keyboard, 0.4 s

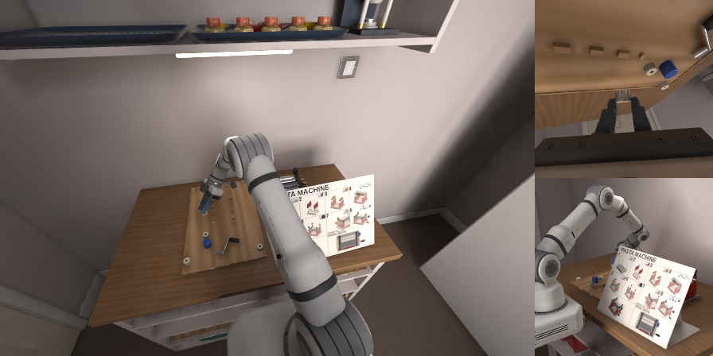R -280 657 530, -44 72 -54, 59 -22 -78, 22. Base. Camera 1608, 0 67 74, 100 0 0

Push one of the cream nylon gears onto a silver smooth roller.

> d77 r19 w63 i13 e1 l33 x22
